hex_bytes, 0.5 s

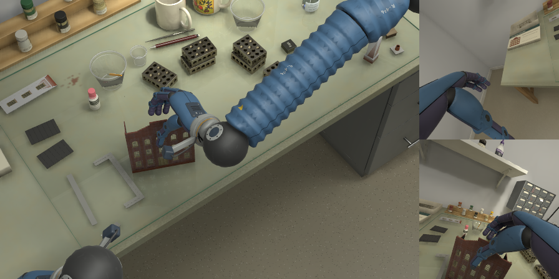R -123 1227 857, -53 81 24, -17 -38 91, 54, tips 15 1 143, 23 70 142, 6 70 142, -10 71 137. L -272 1147 421, 0 100 0, 99 0 -17, 116, tips 15 27 139, 23 -111 142, 6 -111 142, -10 -112 137. Camera 1410, -1 83 55, 100 1 0

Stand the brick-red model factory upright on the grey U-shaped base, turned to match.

7EC7F1828800800800ADF80088F8138007A77F37FF7B77F38007D4800800800800800800800000800800800800800800800800800800800800
